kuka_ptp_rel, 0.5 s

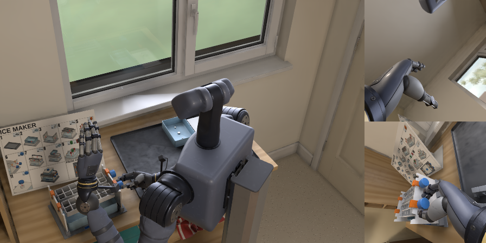R joints -17 11 -17 100 78 -11 32, 461 -56 108, 43 90 0, 85 -40 -35, 35, tips 15 21 124, 24 70 125, 6 71 125, -10 42 56, -22 42 51. L joints 1 14 7 138 -26 31 51, 392 168 589, 73 -49 47, 56 4 -83, 96, tips 15 12 123, 21 -106 124, 4 -106 125, -13 -107 122, -28 -104 102. Torso joints 814. Base. Camera -402 930 1532, 39 -66 -64, -85 -53 3

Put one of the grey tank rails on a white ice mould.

R: GRIP(49.9)
R: SET_thumb({thumb_x 0.0, thumb_y -2.8, thumb_z 0.0})
R: SET_index({index_x 0.0, index_y 4.8, index_z 0.0})
R: SET_middle({middle_x 0.0, middle_y 4.8, middle_z -0.1})
R: SET_ring({ring_x 0.1, ring_y -1.5, ring_z 6.1})
R: SET_little({little_x 1.0, little_y -1.5, little_z 7.0})
